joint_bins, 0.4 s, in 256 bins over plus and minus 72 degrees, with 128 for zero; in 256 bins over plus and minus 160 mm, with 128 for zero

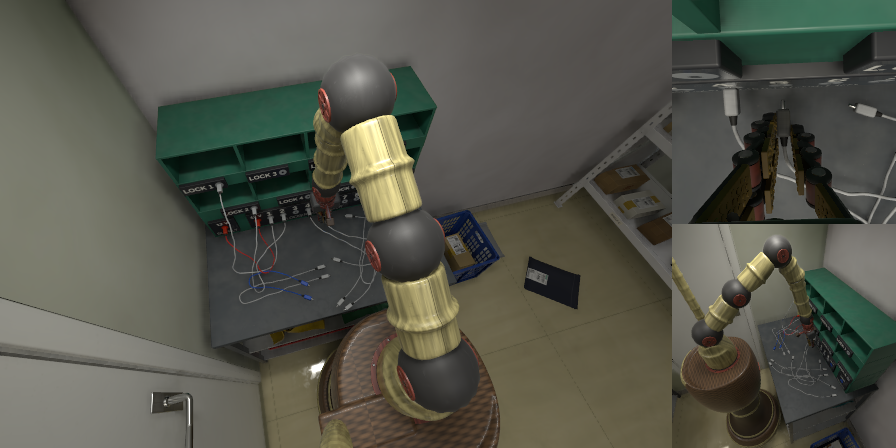R joints -7 50 -3 117 156 -4 -148, 611 69 888, 22 0 -98, 0 -100 0, 12. Torso joints 350. Base. Camera 45 176 1824, 48 -13 -87, -26 -97 0

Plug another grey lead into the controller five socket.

128 129 127 127 130 127 126 0 128 128 128 128
